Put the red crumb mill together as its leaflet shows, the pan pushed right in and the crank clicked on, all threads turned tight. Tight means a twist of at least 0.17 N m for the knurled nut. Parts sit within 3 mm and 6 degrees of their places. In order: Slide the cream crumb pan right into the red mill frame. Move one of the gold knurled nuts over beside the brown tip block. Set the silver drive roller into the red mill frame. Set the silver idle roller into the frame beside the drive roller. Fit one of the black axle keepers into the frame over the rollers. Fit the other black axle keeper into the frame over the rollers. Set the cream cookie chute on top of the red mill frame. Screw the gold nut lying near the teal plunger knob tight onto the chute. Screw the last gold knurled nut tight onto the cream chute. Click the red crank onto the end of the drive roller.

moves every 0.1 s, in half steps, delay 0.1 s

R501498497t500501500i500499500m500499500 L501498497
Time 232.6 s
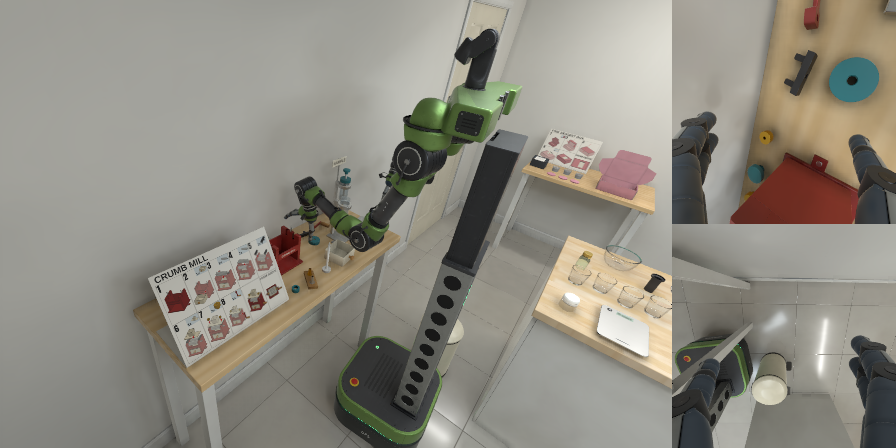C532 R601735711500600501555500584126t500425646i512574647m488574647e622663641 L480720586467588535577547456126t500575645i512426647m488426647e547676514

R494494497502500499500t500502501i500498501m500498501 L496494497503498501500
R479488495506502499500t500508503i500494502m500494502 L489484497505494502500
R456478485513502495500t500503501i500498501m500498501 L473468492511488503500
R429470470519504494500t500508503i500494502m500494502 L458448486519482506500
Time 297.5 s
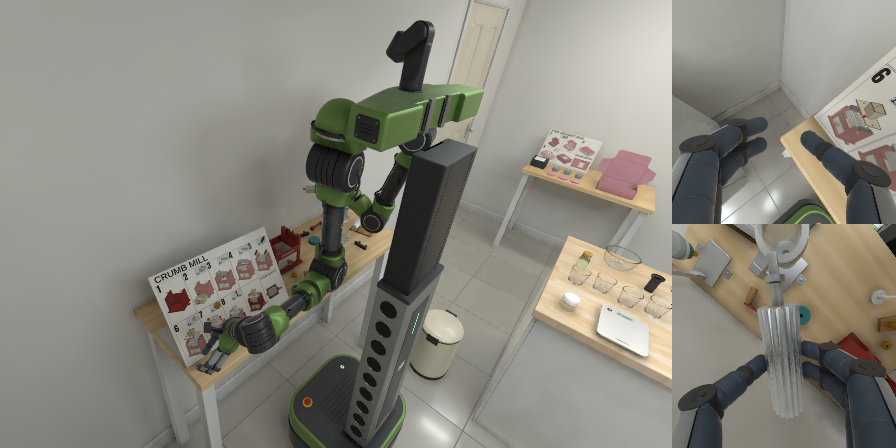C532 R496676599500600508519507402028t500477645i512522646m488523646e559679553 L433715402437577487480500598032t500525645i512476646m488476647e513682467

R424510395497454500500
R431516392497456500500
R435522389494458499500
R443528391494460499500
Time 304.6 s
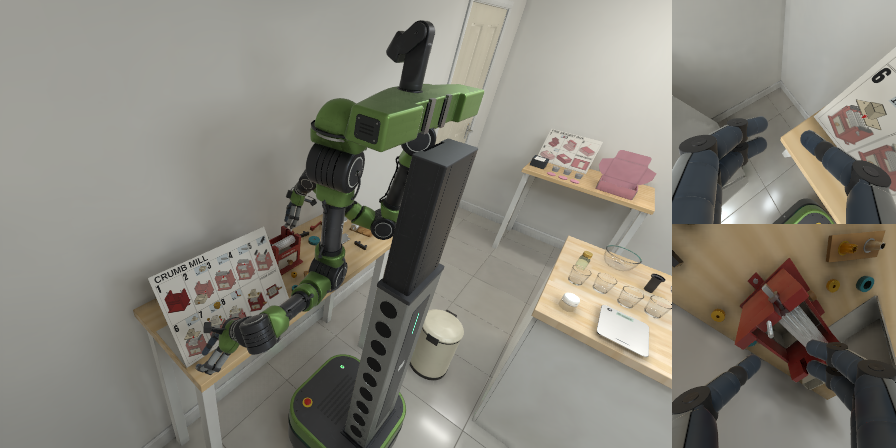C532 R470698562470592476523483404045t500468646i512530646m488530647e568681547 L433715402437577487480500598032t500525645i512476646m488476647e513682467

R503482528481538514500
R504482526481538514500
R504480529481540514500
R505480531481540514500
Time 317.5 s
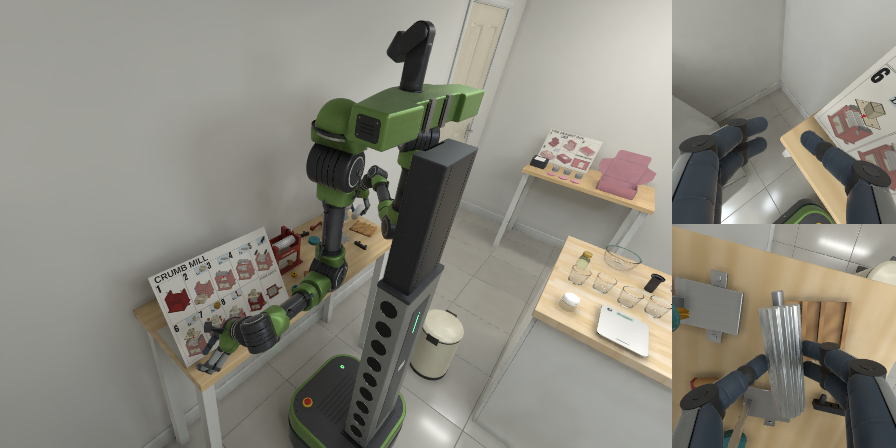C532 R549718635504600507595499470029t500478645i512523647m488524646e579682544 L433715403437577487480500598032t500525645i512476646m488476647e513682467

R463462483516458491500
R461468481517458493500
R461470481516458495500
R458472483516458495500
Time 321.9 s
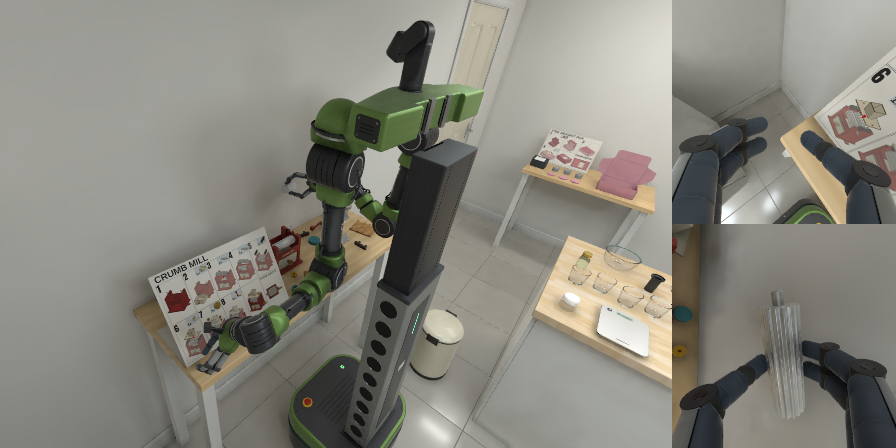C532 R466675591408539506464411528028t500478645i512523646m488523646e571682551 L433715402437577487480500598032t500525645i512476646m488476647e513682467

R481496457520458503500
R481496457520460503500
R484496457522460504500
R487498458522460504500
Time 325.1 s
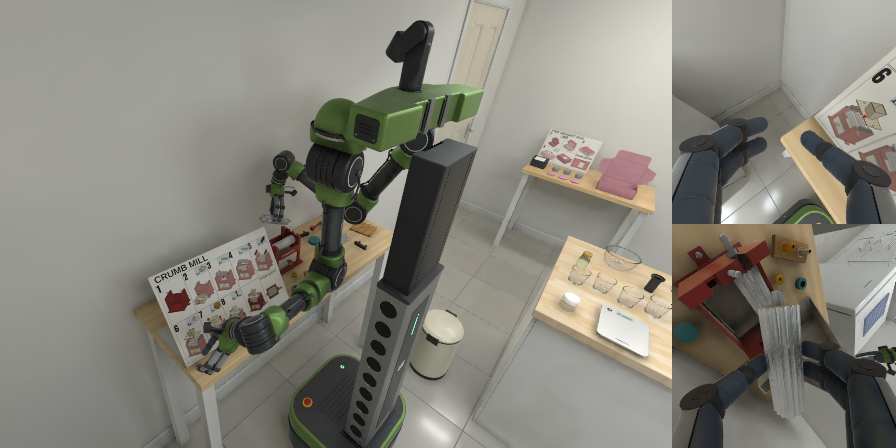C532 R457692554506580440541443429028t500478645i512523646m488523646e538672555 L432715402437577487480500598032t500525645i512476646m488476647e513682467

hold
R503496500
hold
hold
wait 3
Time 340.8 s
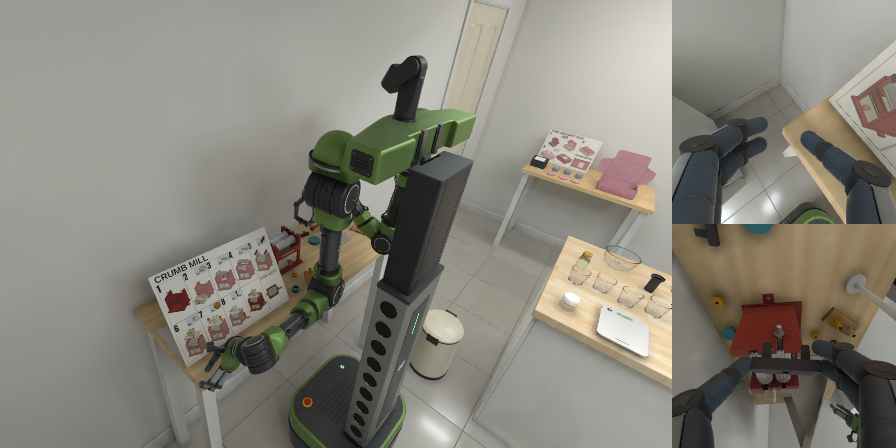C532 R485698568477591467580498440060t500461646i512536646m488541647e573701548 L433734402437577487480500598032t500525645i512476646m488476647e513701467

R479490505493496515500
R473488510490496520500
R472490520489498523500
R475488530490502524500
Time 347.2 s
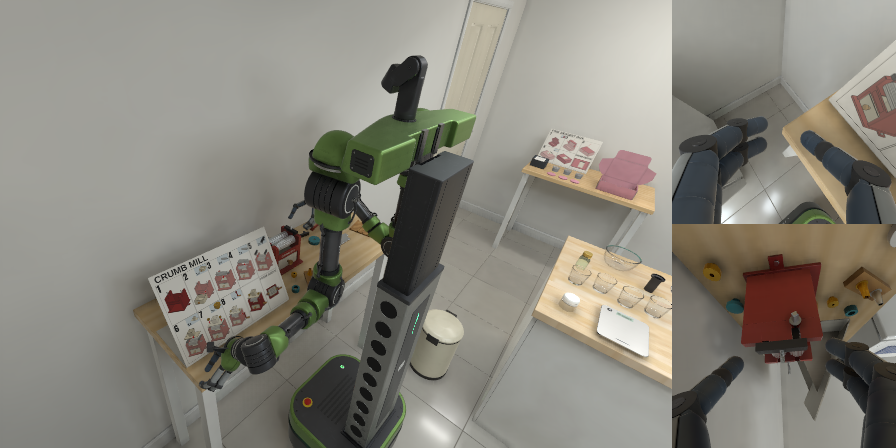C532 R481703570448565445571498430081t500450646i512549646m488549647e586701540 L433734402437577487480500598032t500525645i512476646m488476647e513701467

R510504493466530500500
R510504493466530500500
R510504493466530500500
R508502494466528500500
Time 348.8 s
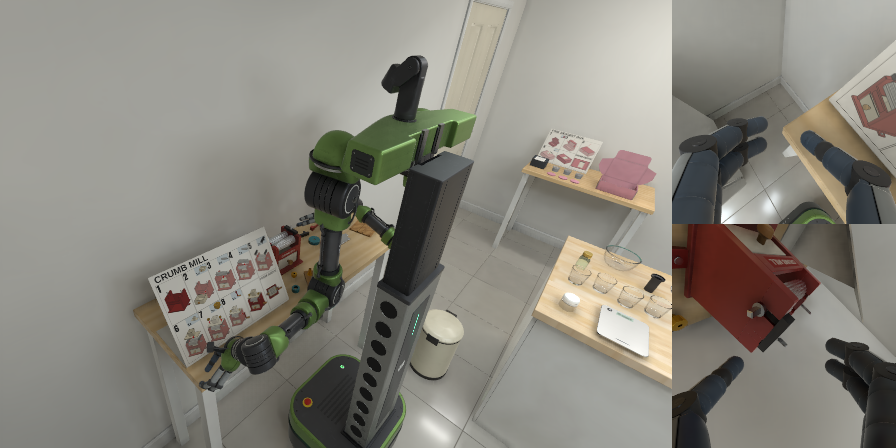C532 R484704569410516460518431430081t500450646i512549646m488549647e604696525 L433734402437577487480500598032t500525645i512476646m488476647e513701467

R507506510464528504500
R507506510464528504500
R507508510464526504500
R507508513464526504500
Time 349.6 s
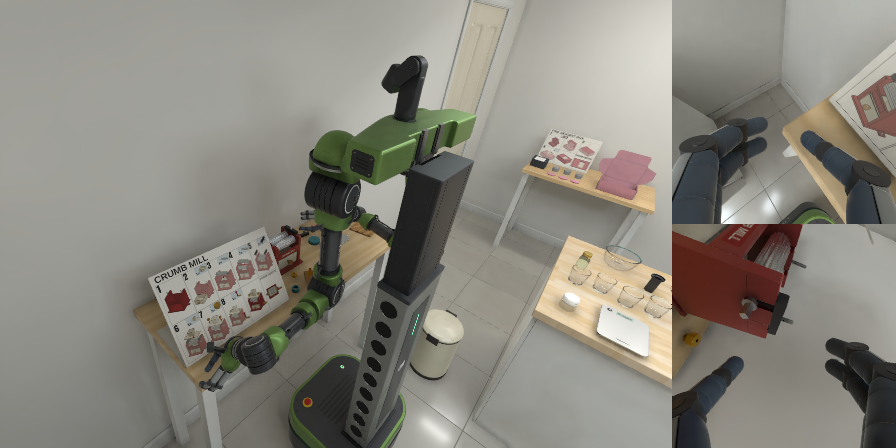C532 R485706573401500487505408461081t500450646i512549646m488549647e610693521 L433734402437577487480500598032t500525645i512476646m488476647e513701467

R509512516463526507500
R509514516463524507500
R509514516463524507500
R510516517463524507500
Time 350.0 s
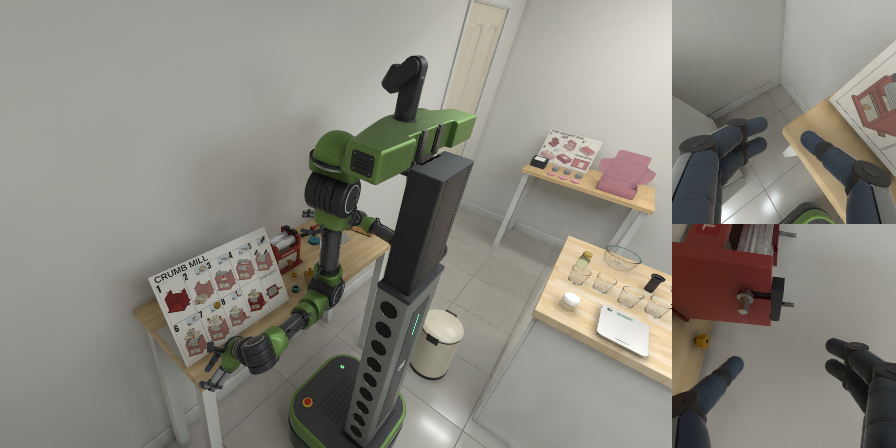C532 R487708576400495503505402482081t500450646i512549646m488549647e613692520 L433734402437577487480500598032t500525645i512476646m488476647e513701467

R512518516463524507500
R512518516463524507500
R512518516463524507500
R510520517461524508500
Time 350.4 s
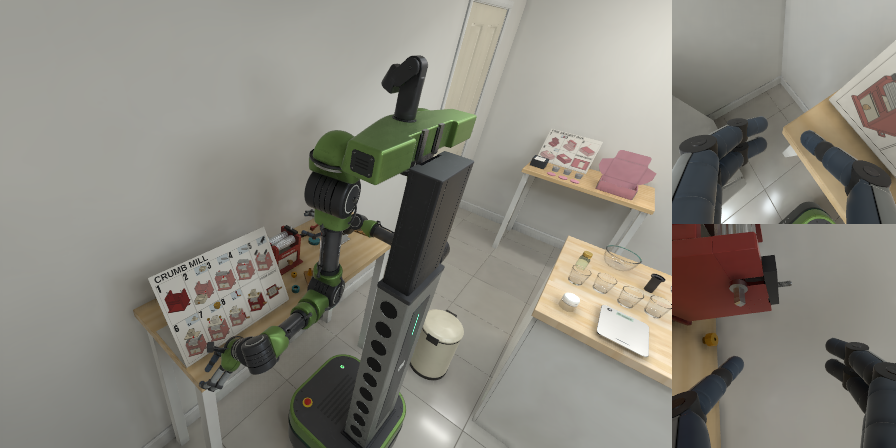C532 R489711580403493521509401507081t500450646i512549646m488549647e615690520 L433734402437577487480500598032t500525645i512476646m488476647e513701467

R510520517461524508500
R510522517461524508500
R510524517461524508500
R509524516461524508500
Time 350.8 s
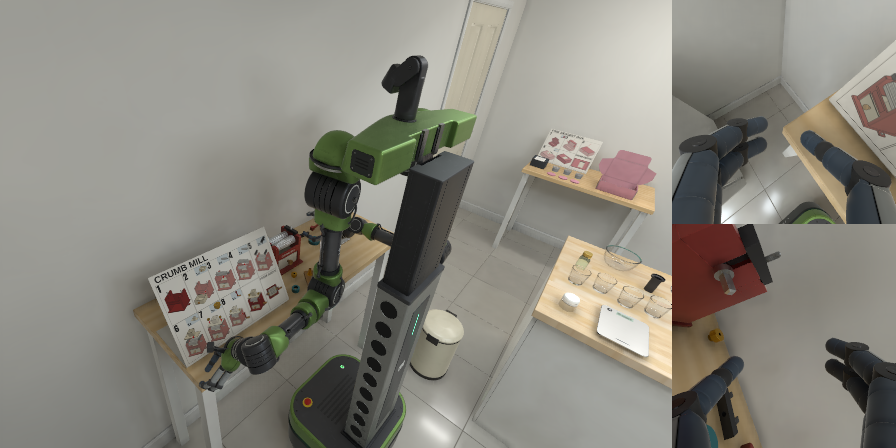C532 R491715583407495537517405528081t500450646i512549646m488549647e616690520 L433734402437577487480500598032t500525645i512476646m488476647e513701467

R509524516463522510500
R511524515463522510500
R511526515463522510500
R508526514463522510500
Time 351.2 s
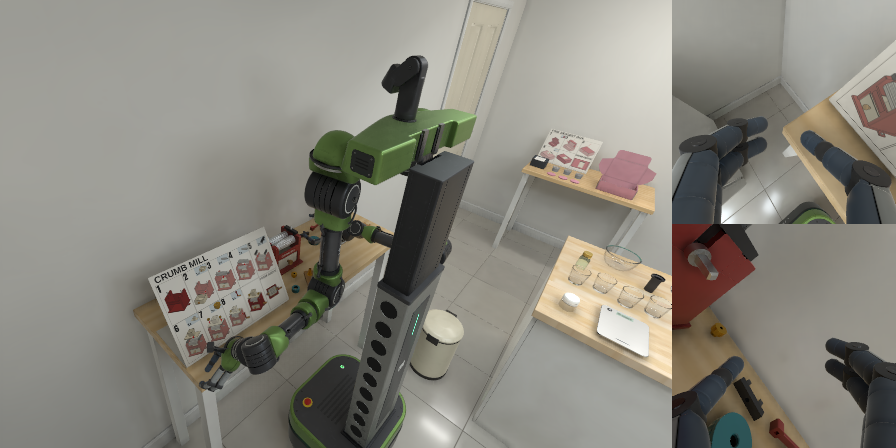C532 R492719586413499549526414544081t500450646i512549646m488549647e617690521 L433734402437577487480500598032t500525645i512476646m488476647e513701467

R507528513463522510500
R505528514461522511500
R505528514461520511500
R504528512461520511500
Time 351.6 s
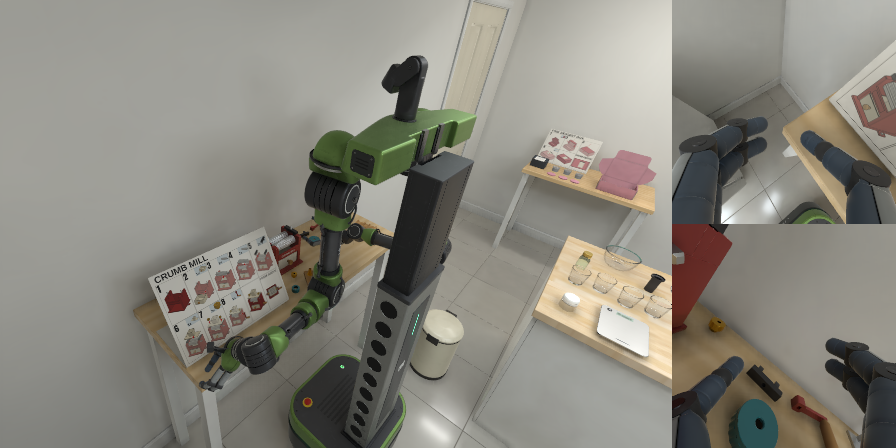C532 R493724589420506560538428558081t500450646i512549646m488549647e617690522 L433734402437577487480500598032t500525645i512476646m488476647e513701467

R501526512462520513500
R501526512462520513500
R499526513462520513500
R498526511462520513500
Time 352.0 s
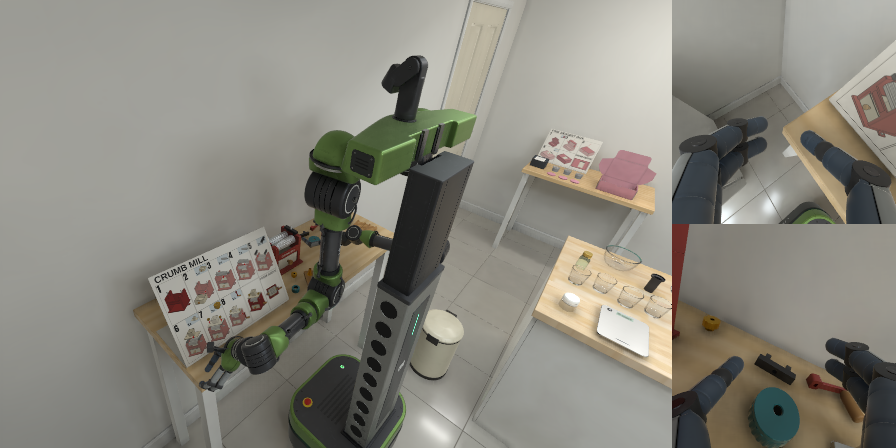C532 R494730591428516568553449568081t500450646i512549646m488549647e616691524 L433734402437577487480500598032t500525645i512476646m488476647e513701467

R497526510462520513500
R495526511462520515500
R494522512463520514500
R492520513466518515500
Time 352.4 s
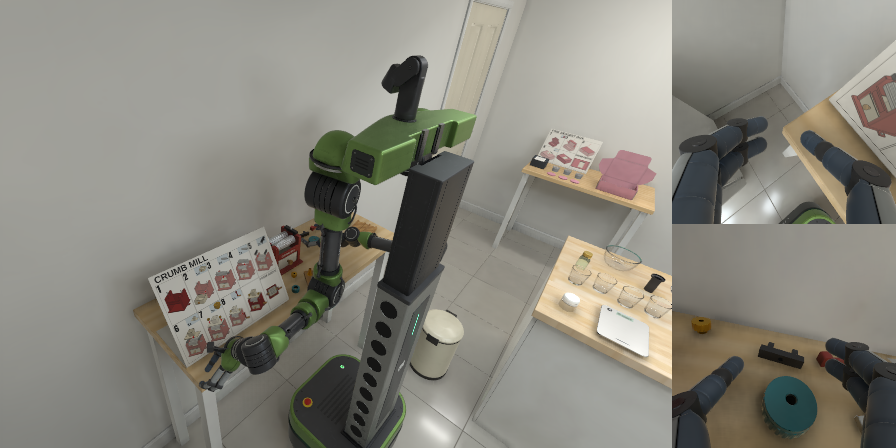C532 R493734593435526571565470570081t500450646i512549646m488549647e614693526 L433734402437577487480500598032t500525645i512476646m488476647e513701467

R493514510474514512500
R495510506481510509500
R498506504491506504500
hold
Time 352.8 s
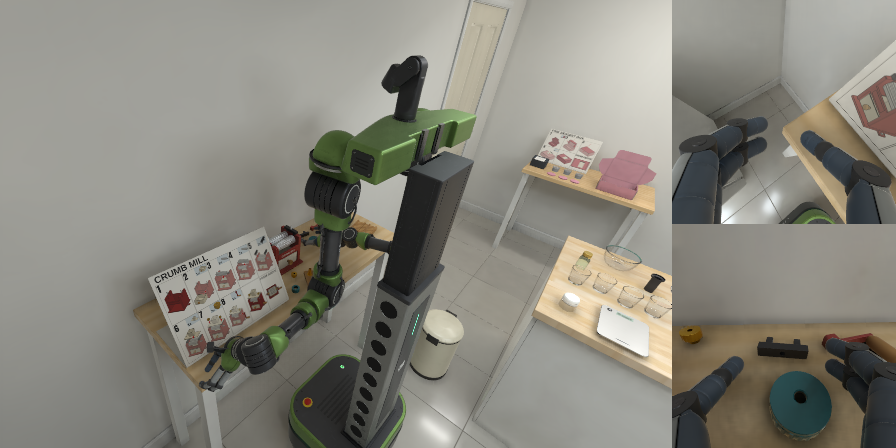C532 R492737595439533572572485568081t500450646i512549646m488549647e612693527 L433734402437577487480500598032t500525645i512476646m488476647e513701467

hold
hold
R495502506
R487506512498500501500
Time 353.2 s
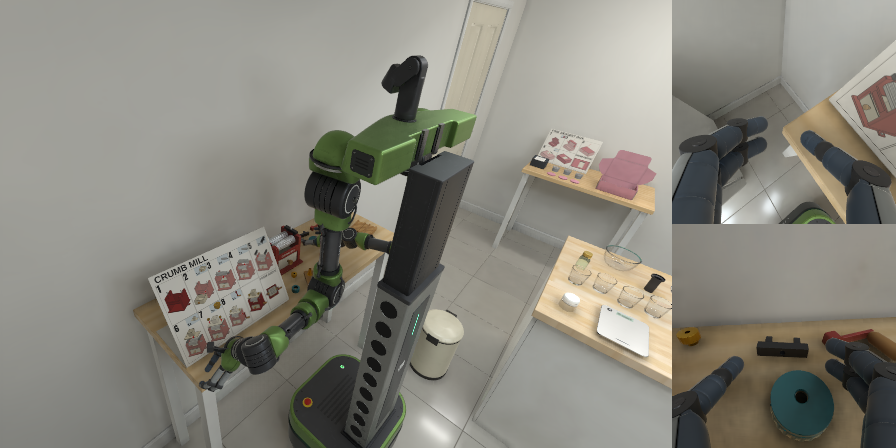C532 R492738595439533572573486567081t500450646i512549646m488549647e612694527 L433734402437577487480500598032t500525645i512476646m488476647e513701467

R476512522497502500500
R471516528
R471516531
R476514528
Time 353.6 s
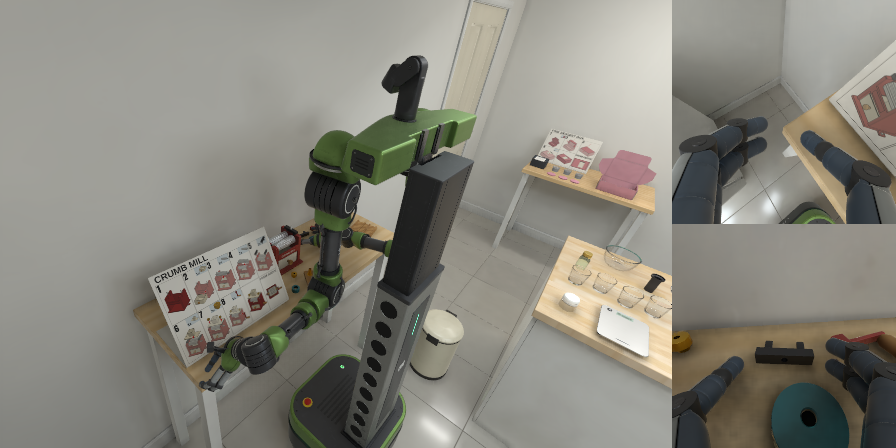C532 R487740600440534572573487567081t500450646i512549646m488549647e606696530 L433734402437577487480500598032t500525645i512476646m488476647e513701467

R485510521
R492506513
R496502505
hold
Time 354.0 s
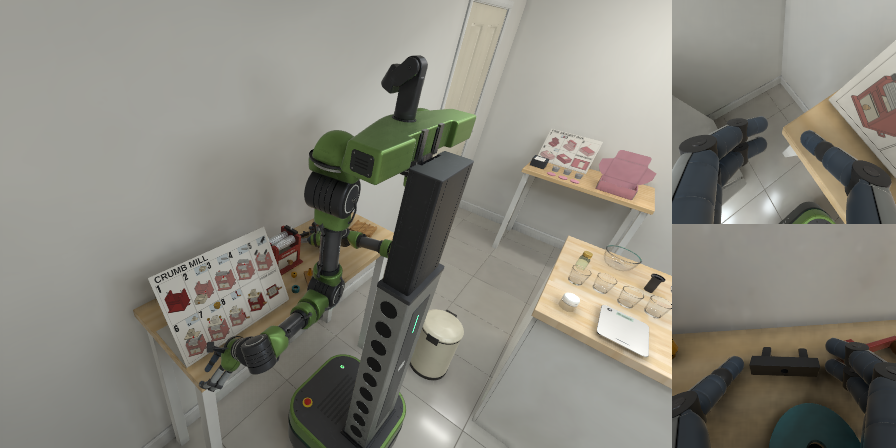C532 R485741603440534572573487567081t500450646i512549646m488549647e602697531 L433734402437577487480500598032t500525645i512476646m488476647e513701467

hold
R501500502t500503500i500495500m500496500
Rt500510500i500489500m500489500
Rt500509499i500493500m500493500
Rt500522497i500483499m500483499
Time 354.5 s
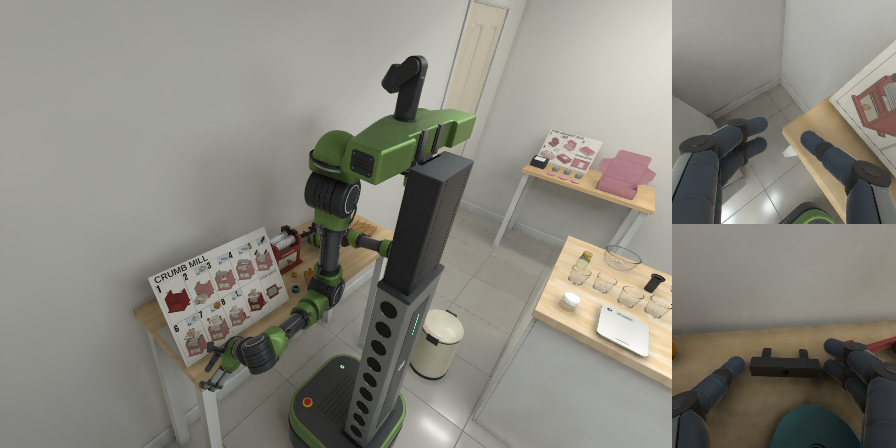C532 R485742603440534572573487567070t500456646i512543646m488543647e602697531 L433734402437577487480500598032t500525645i512476646m488476647e513701467

Rt500535490i500472495m500473495
Rt500527493i500478496m500476496
Rt500519496i500488498m500476496
R502492499t500507500i500503502m500478498
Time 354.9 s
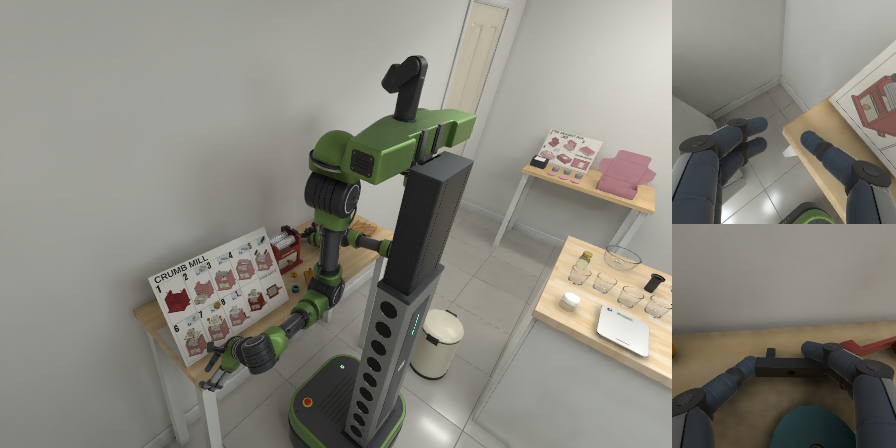C532 R485742603440534572573487567048t500468644i512521643m488546647e602697531 L433734402437577487480500598032t500525645i512476646m488476647e513701467

R502482499t500502501i500510503m500482499
R502468499t500501501i500511503m500484499
R501456502t500502500i500509501m500487499
R501458502t500502500i500506501m500490499
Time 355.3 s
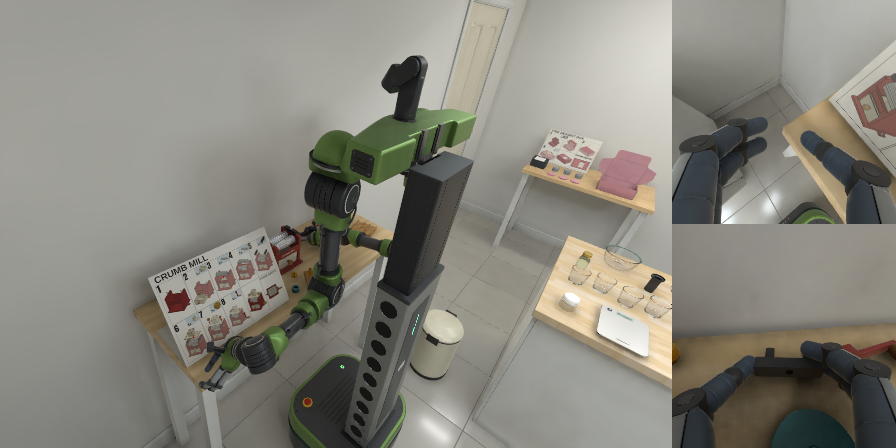C532 R485738603440534572573487567055t500463645i512528646m488543647e603697530 L433734402437577487480500598032t500525645i512476646m488476647e513701467

R501468502t500502500i500504500m500491499
R502482499t500502500i500503500m500492499
Ri500503500
Rt500502500m500494500
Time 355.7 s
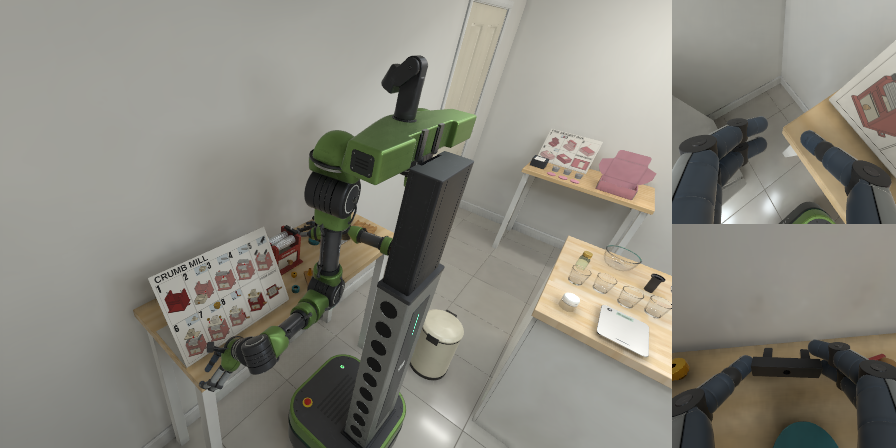C532 R485733603440534572573487567059t500461646i512533646m488541647e604697530 L433734402437577487480500598032t500525645i512476646m488476647e513701467

hold
hold
R500486497503498500500i500501500
R499472496508494497500
R496456488515488494500
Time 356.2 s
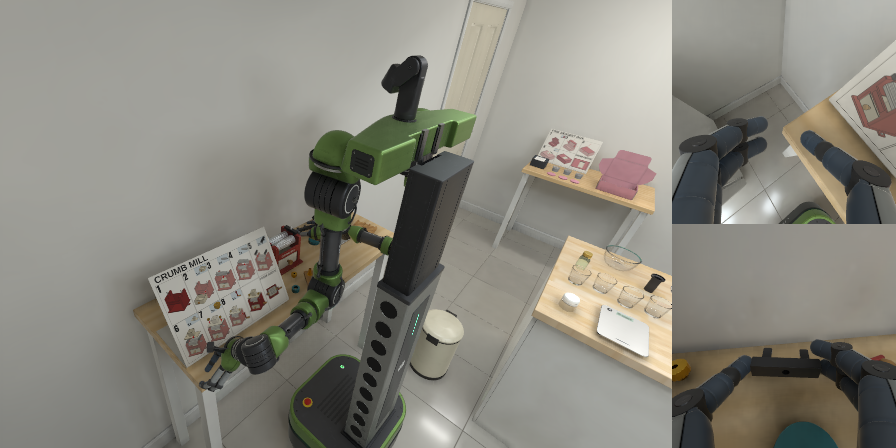C532 R485732602440534572573487567060t500460646i512534646m488541647e604697530 L433734402437577487480500598032t500525645i512476646m488476647e513701467

R494448482525482490500
R492444479531478488500t500504499m500494499
R491446477535474487500i500499500
R489450478537474486500
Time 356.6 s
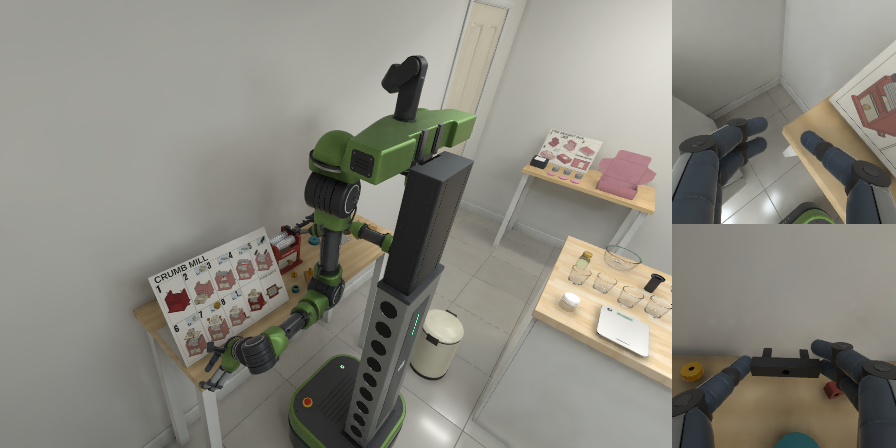C532 R484724600435529570565474571060t500460646i512535646m488541647e605696529 L433734402437577487480500598032t500525645i512476646m488476647e513701467

R489454478538474487500
R488456479536476489500t500503500m500494500
R488458479536476489500i500501500
R486458478537474490500
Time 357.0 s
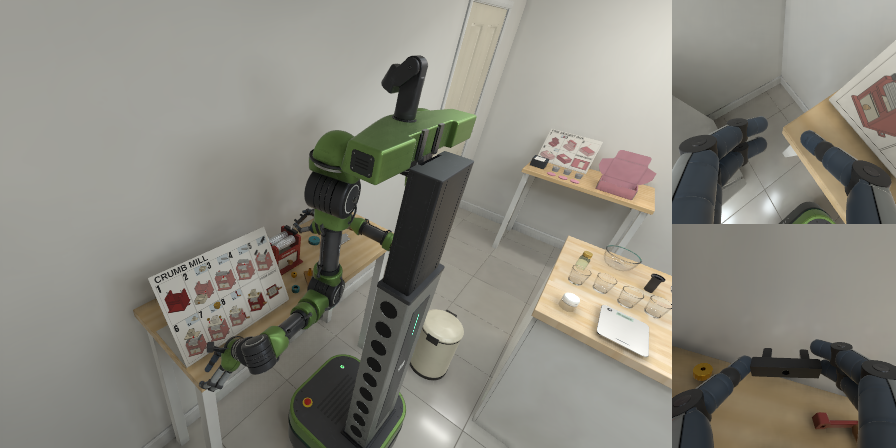C532 R481714595425518564549450572060t500461645i512534646m488541647e606696530 L433734402437577487480500598032t500525645i512476646m488476647e513701467

R486460478537474490500t500503500
R485462476537474490500
R484464477537476490500t500504500
R484464477539476492500i500499500m500494500
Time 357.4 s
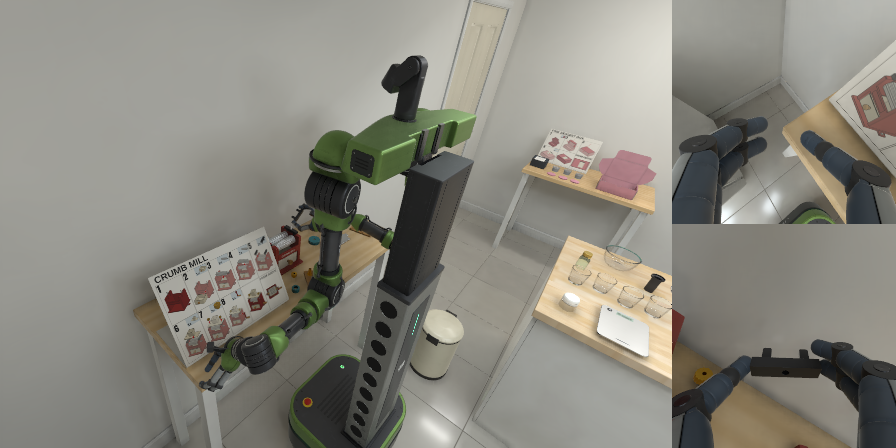C532 R478708592418511556536434566060t500460646i512535646m488541647e606696530 L433734402437577487480500598032t500525645i512476646m488476647e513701467

R485466476539474492500t500505500m500493500
R484468475539474492500
R484470475537474493500
R484470475537474493500t500504499m500494499
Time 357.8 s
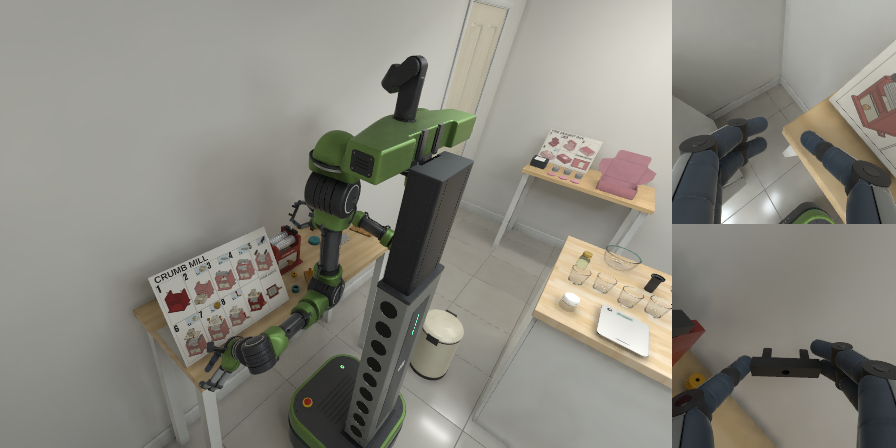C532 R474701586410503542521416551060t500461646i512534646m488541647e604697532 L433734402437577487480500598032t500525645i512476646m488476647e513701467

R486472473537474493500t500503499i500501500
R484472472537474493500
R484476472537474493500t500503500
R484476472537472493500m500495500
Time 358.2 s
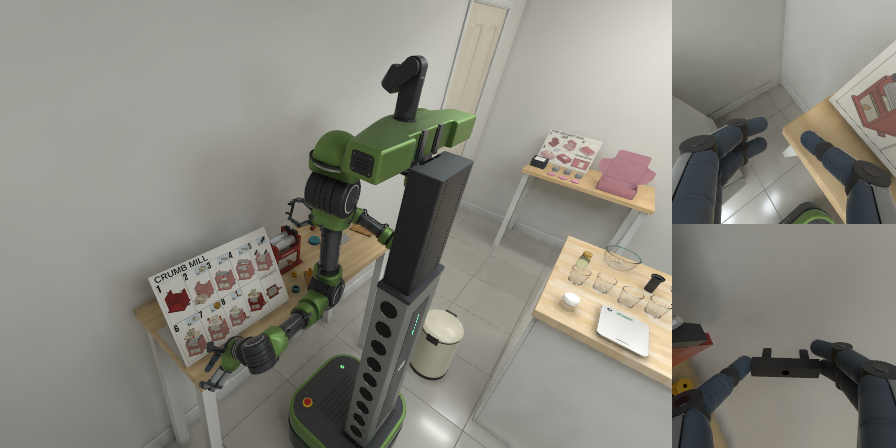C532 R472697582404500530511407535060t500460645i512534646m488541647e602698533 L433734402437577487480500598032t500525645i512476646m488476647e513701467

R484478472538472495500
R486478471536472496500t500505500i500499500m500494500
R486482471536472496500m500493500
R486482471536472496500
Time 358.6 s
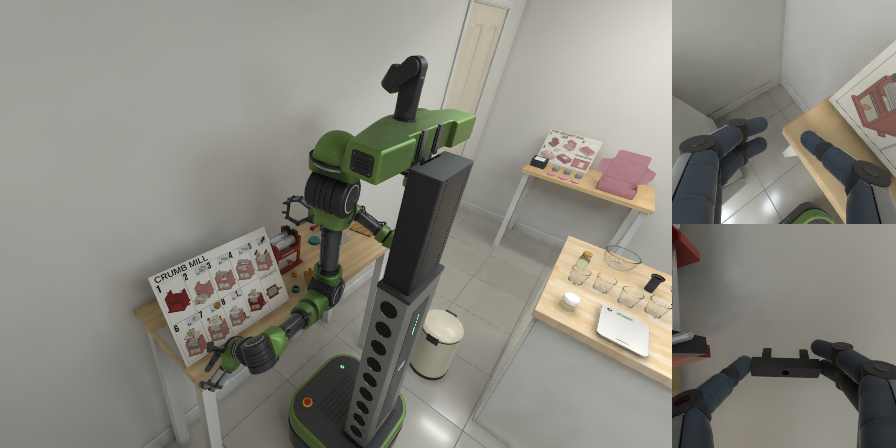C532 R468693577401499513503401514060t500460646i512535646m488541647e599699535 L433734402437577487480500598032t500525645i512476646m488476647e513701467

R486484471536472496500
R486486471536472496500t500504500m500494499
R489488471536472496500t500503500
R489488471536472496500i500501500
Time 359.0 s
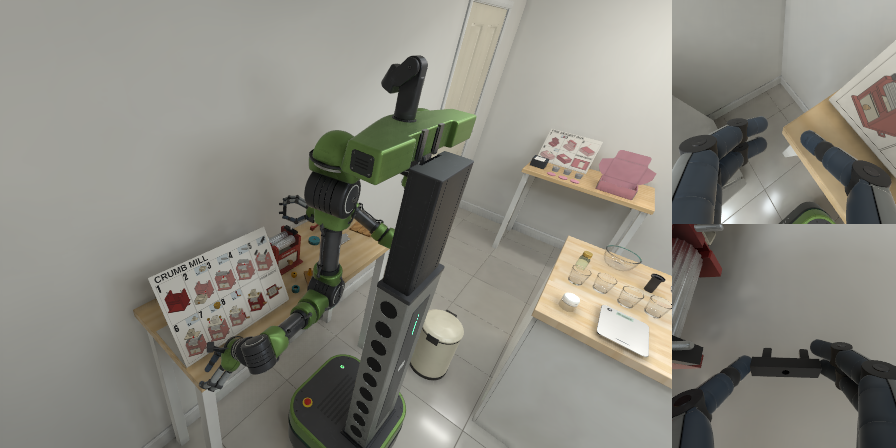C532 R466690571400501495499400492060t500460646i512534646m488541647e595700537 L433734402437577487480500598032t500525645i512476646m488476647e513701467

R489490471536472496500
R489490471536472496500m500495500
R490492473535472494500
R492494471536470496500t500504500m500494500
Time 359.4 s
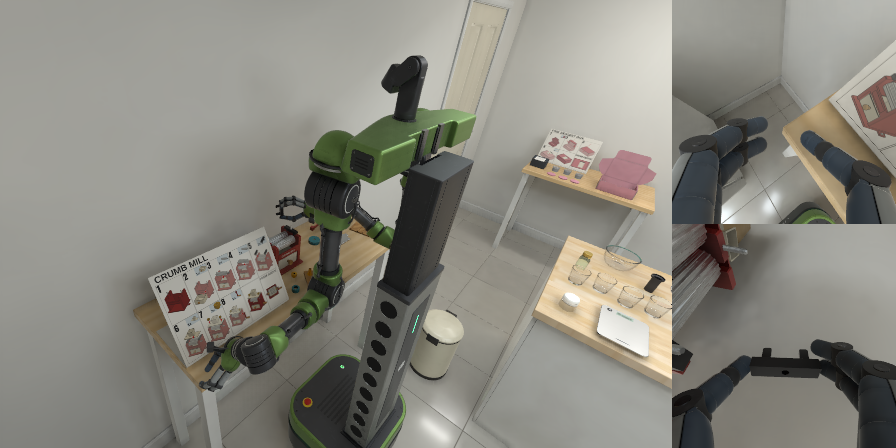C532 R463689565403508477500406467060t500460646i512535646m488541647e590701540 L433734402437577487480500598032t500525645i512476646m488476647e513701467

R492496471536470496500t500505499i500499500
R491496474536470496500
R491496474535470497500
R492498476535470497500t500504500
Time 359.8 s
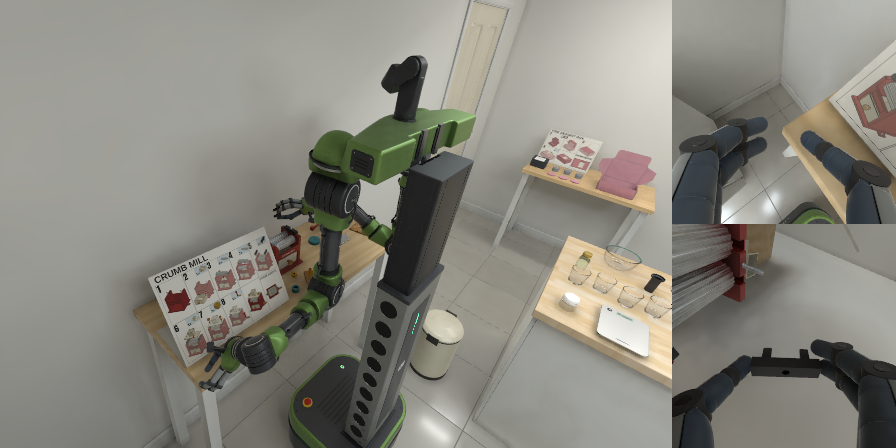C532 R461688560408516464504414450060t500461645i512534646m488541647e586701542 L433734402437577487480500598032t500525645i512476646m488476647e513701467

R494500475535470497500t500503500
R495500476535470497500i500501500
R495500479535472497500t500503500m500494499
R495500479535470497500
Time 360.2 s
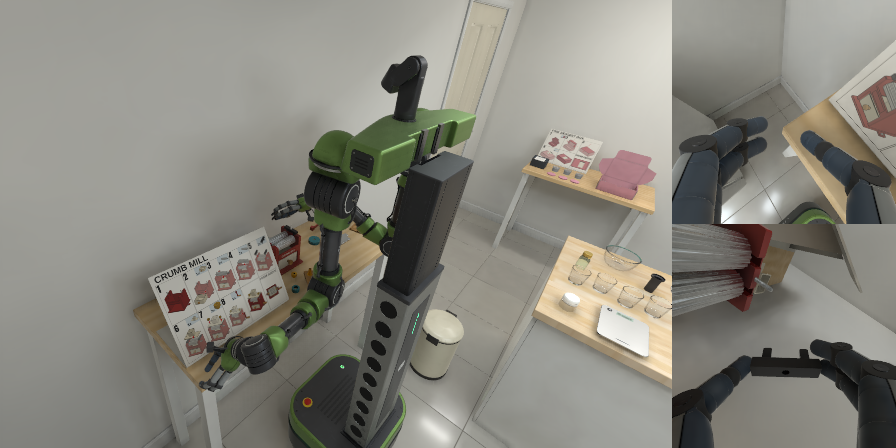C532 R460689555417529452514428432060t500460645i512534646m488541647e579701545 L433734402437577487480500598032t500525645i512476646m488476647e513701467

R495502479535470497500
R496502481535470494500
R496504481535470494500t500504500
R494502482535470497500i500499500m500494500
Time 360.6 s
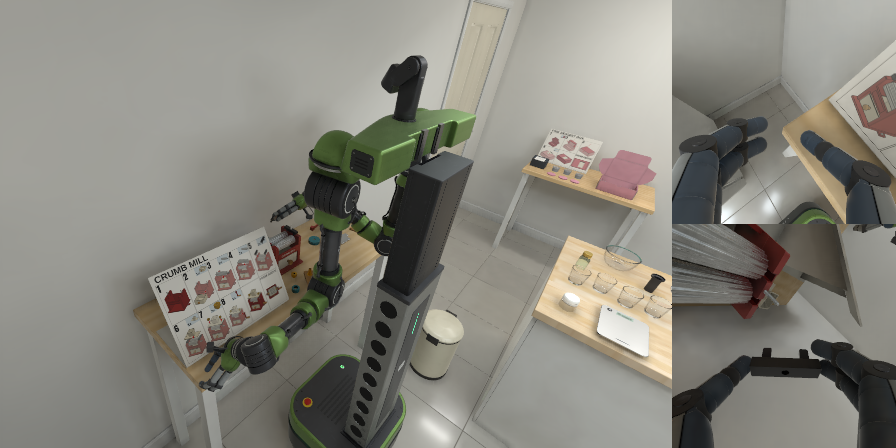C532 R459689551428542445526443422060t500460646i512535646m488541647e573701547 L433734402437577487480500598032t500525645i512476646m488476647e513701467

R495504484535470497500t500505500
R495502484535470497500
R497504485534470495500
R495502486534470495500t500503499
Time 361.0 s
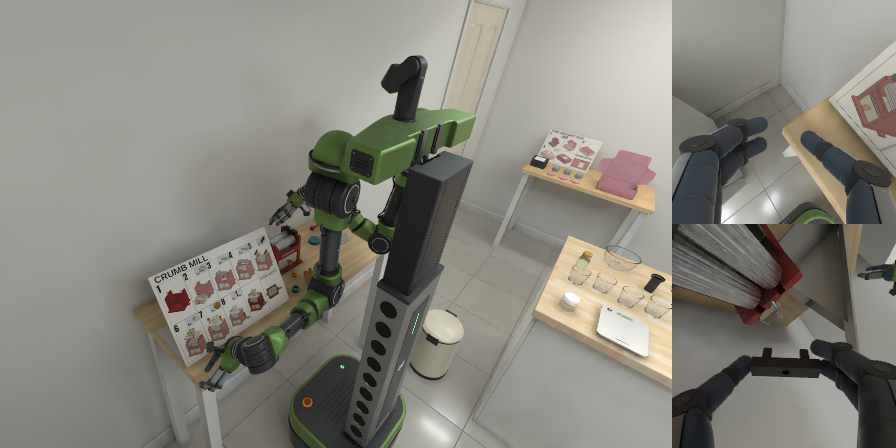C532 R458691548440556443540459418060t500461646i512534646m488541647e567700548 L433734402437577487480500598032t500525645i512476646m488476647e513701467

R495504486534470495500i500501500
R495502486535470497500
R495504486535468497500t500503500m500494500
R495504486535468497500
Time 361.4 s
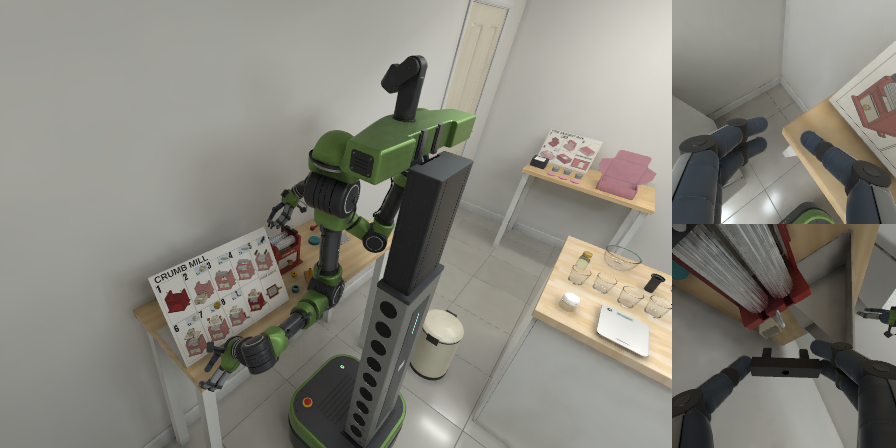C532 R456692546452570446554475420060t500460645i512535646m488541647e560699548 L433734402437577487480500598032t500525645i512476646m488476647e513701467

R495504486534470495500
R495504489534470495500t500504500i500499500
R495504486534470495500t500505500m500493499
R495506486535470494500
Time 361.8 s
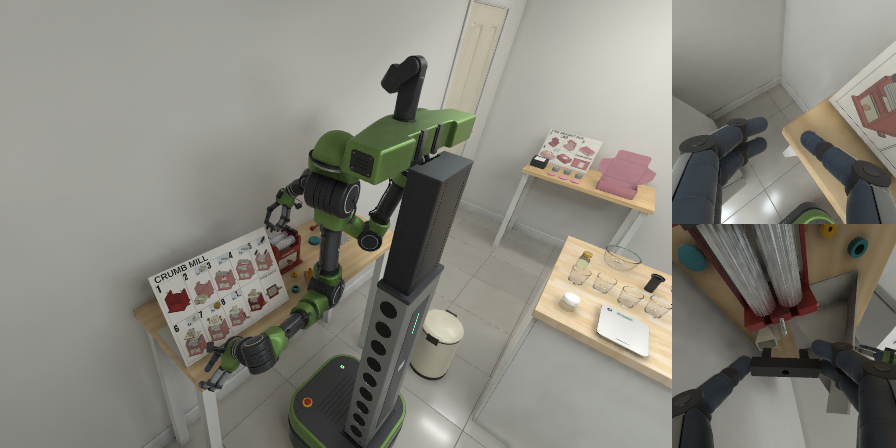C532 R455693544463580453567488426060t500460646i512535646m488541647e556698548 L433734402437577487480500598032t500525645i512476646m488476647e513701467

R495510486535470494500
R495516486534470495500m500494499
R495522486531472495500t500504499
R497526490522478496500t500503500i500501500
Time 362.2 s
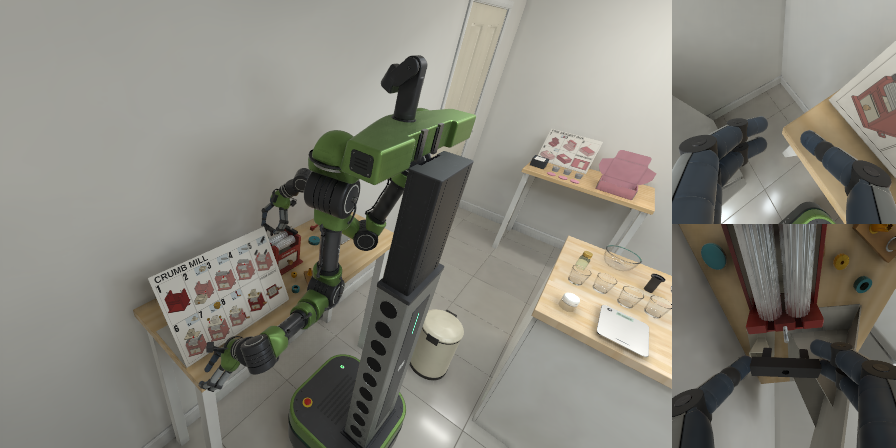C532 R454695542474590465579499439060t500460646i512534646m488541647e551697547 L433734402437577487480500598032t500525645i512476646m488476647e513701467

R500526493513486498500m500494500
R502520496507494500500m500495500
hold
Rt500504499m500494499
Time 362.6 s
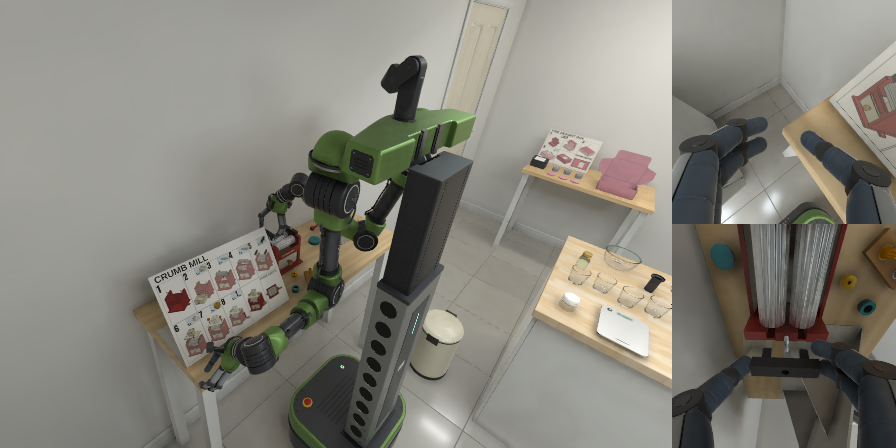C532 R453700541479594473585504448060t500460646i512535646m488541647e551697545 L433734402437577487480500598032t500525645i512476646m488476647e513701467

Rt500505499i500499500
hold
Rt500504500m500494500
R504502502t500503500
R506506501i500501500
R506512501m500494500
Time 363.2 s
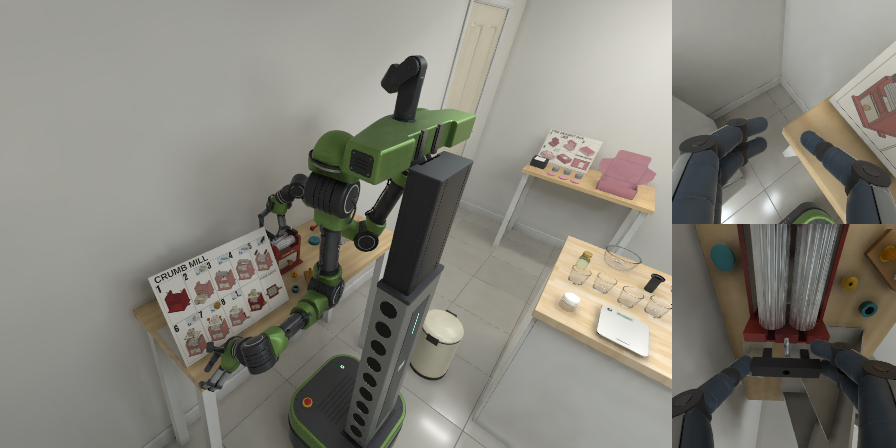C532 R453701541479594473585504448060t500461645i512534646m488541647e552697545 L433734402437577487480500598032t500525645i512476646m488476647e513701467

R506518501t500503500
R506524501
R506526501
R503526500
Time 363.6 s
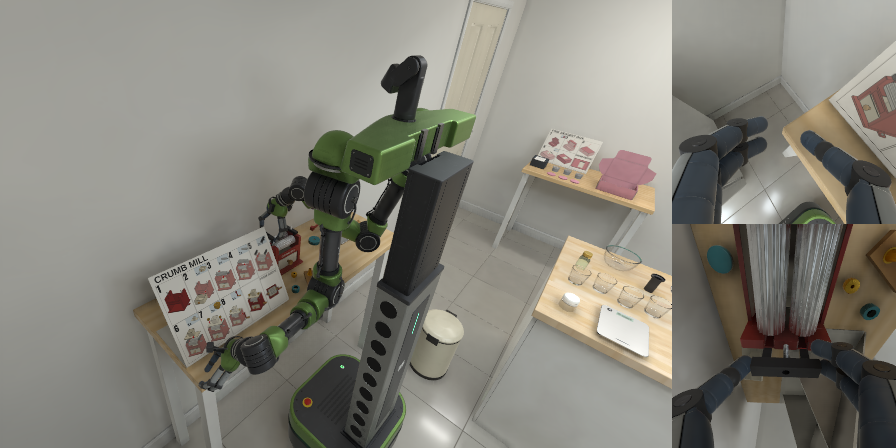C532 R454704541479594473585504448060t500460646i512535646m488541647e554698545 L433734402437577487480500598032t500525645i512476646m488476647e513701467

R503526500t500504500i500499500m500494500
R503520500
R504514499m500493499
hold
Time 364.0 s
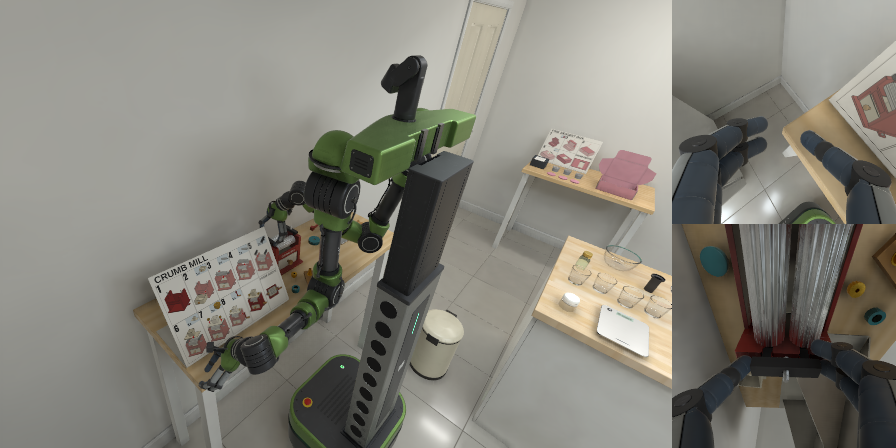C532 R454708541479594473585504447060t500460646i512534646m488541647e556698545 L433734402437577487480500598032t500525645i512476646m488476647e513701467

Rm500494499
R503506500
hold
Ri500501500
Rt500503500m500496500
Rt500501500i500501500m500498500
